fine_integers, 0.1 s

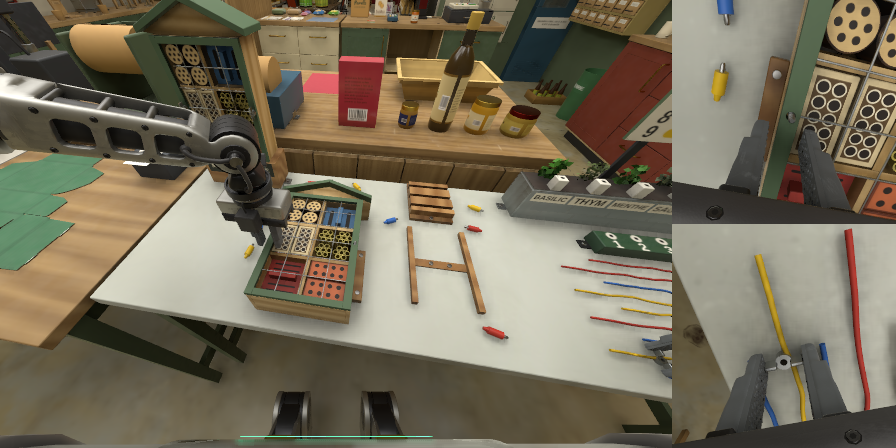R 194 -552 15, 0 0 -100, 98 -18 0, 29. L 395 135 80, 0 0 -100, -16 -99 0, 26. Base. Head 0 49. Camera 118 0 443, 66 0 -75, 0 -100 0
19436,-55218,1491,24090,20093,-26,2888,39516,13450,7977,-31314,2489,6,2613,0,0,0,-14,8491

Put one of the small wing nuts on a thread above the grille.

19436,-55217,2091,24086,20095,-25,2007,39516,13452,8577,-31329,2484,3,2613,5,3,1,-14,8474
